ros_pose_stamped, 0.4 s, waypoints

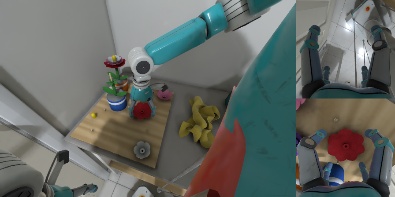R 360 -272 47, 1 1 -100, -1 100 1, 106, tips 0 -59 123, 59 0 123, 0 60 123, -60 0 123. L 248 84 73, -3 18 -98, 8 -98 -18, 126, tips 0 73 123, 73 0 123, 0 -73 123, -73 0 123. Base. Head -48 46. Camera 130 -59 427, 47 -51 -72, -74 -67 0
right_pose: {position: {x: 0.3596, y: -0.2725, z: 0.0471}, orientation: {x: -0.003, y: 1.000, z: 0.005, w: 0.003}}
right_gripper: {position: 0.1056}
right_thumb: {thumb_x: 0.0000, thumb_y: -0.0595, thumb_z: 0.1235}
right_index: {index_x: 0.0594, index_y: 0.0000, index_z: 0.1231}
right_middle: {middle_x: 0.0000, middle_y: 0.0595, middle_z: 0.1230}
right_ring: {ring_x: -0.0596, ring_y: 0.0000, ring_z: 0.1231}
left_pose: {position: {x: 0.2476, y: 0.0835, z: 0.0733}, orientation: {x: -0.995, y: -0.040, z: 0.013, w: 0.092}}
left_gripper: {position: 0.1261}
left_thumb: {thumb_x: 0.0000, thumb_y: 0.0727, thumb_z: 0.1231}
left_index: {index_x: 0.0728, index_y: 0.0000, index_z: 0.1231}
left_middle: {middle_x: 0.0000, middle_y: -0.0728, middle_z: 0.1231}
left_ring: {ring_x: -0.0728, ring_y: 0.0000, ring_z: 0.1231}
base: {forward: 0.0000, left: 0.0000, turn_left: 0.000}
head: {pan: -0.830, tilt: 0.807}

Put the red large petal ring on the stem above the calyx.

right_pose: {position: {x: 0.3599, y: -0.2726, z: 0.0227}, orientation: {x: -0.005, y: 1.000, z: 0.005, w: 0.003}}
right_gripper: {position: 0.1055}
right_thumb: {thumb_x: 0.0000, thumb_y: -0.0596, thumb_z: 0.1234}
right_index: {index_x: 0.0597, index_y: 0.0000, index_z: 0.1230}
right_middle: {middle_x: 0.0000, middle_y: 0.0591, middle_z: 0.1234}
right_ring: {ring_x: -0.0600, ring_y: 0.0000, ring_z: 0.1231}
base: {forward: 0.0001, left: 0.0000, turn_left: 0.000}
